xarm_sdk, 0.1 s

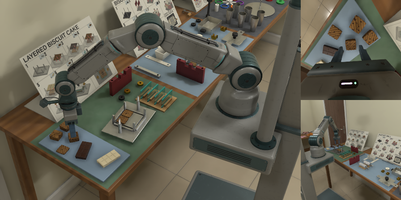R 610 321 862, 0 0 -100, 65 -76 0, 50. Base. Camera -145 1244 1982, 32 -70 -64, -91 -42 1
arm.set_servo_cartesian([610.1, 320.7, 862.1, -179.8, -0.1, 40.2])
arm.set_gripper_position(388)
base.move(0.0, 0.0, 0.0)

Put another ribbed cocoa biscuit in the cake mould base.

arm.set_servo_cartesian([609.2, 320.5, 850.7, -179.8, -0.1, 40.2])
base.move(0.1, 0.0, 0.0)
